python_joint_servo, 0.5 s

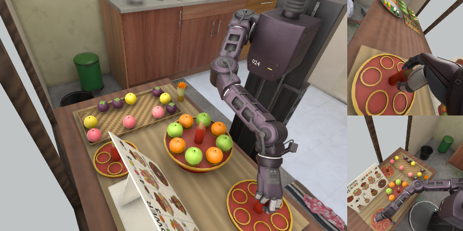R joints 76 -20 -93 55 58 -52 35, 485 299 78, 0 0 -100, 65 76 0, 34, tips 13 17 104, 19 63 105, 5 64 104, -9 34 55, -18 33 50. Torso joints 648. Base. Camera 903 325 659, -51 -53 -67, -75 66 6
arm.servo_j([1.326, -0.353, -1.626, 0.959, 1.009, -0.902, 0.606])
arm.gripper.move(0.034)
arm.move_thumb(0.013, 0.017, 0.104)
arm.move_index(0.019, 0.063, 0.105)
arm.move_middle(0.005, 0.064, 0.104)
arm.move_ring(-0.009, 0.034, 0.055)
arm.move_little(-0.018, 0.033, 0.050)
torso.move(0.648)
base.move(0.000, 0.000, 0.000)

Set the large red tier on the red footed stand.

arm.servo_j([1.326, -0.349, -1.627, 0.964, 1.008, -0.902, 0.608])
arm.gripper.move(0.043)
arm.move_thumb(0.013, 0.012, 0.104)
arm.move_index(0.020, 0.067, 0.105)
arm.move_middle(0.005, 0.067, 0.105)
arm.move_ring(-0.008, 0.034, 0.056)
